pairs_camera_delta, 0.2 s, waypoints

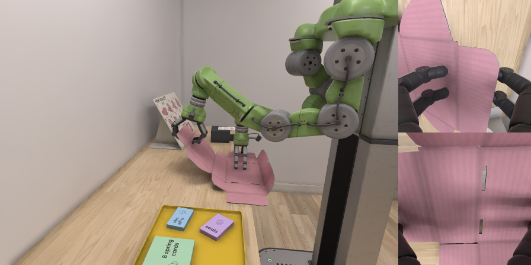R 190 139 1105, -2 97 26, -14 26 -96, 126, tips 18 -101 127, 18 103 128, -18 103 128, -18 -103 128. L -52 32 934, -29 91 29, -95 -31 5, 45, tips 18 31 130, 18 -31 130, -18 -31 130, -18 31 130. Base. Camera 418, 1 -96 -26

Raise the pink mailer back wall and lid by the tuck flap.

R: position x=+1 y=+10 z=+3 rotation rx=+0.0 ry=+0.3 rz=-0.5 thumb thumb_x=-1 thumb_y=+0 thumb_z=+0 index index_x=+0 index_y=+0 index_z=+0 middle middle_x=+0 middle_y=+0 middle_z=-1 ring ring_x=+0 ring_y=+3 ring_z=+2 | L: position x=-2 y=+0 z=+1 grip=-1 thumb thumb_x=+0 thumb_y=+0 thumb_z=+0 index index_x=+0 index_y=+0 index_z=+0 middle middle_x=+0 middle_y=+1 middle_z=+0 ring ring_x=+0 ring_y=+0 ring_z=+0 | base forward=+0 left=+0 turn_left=+0.0
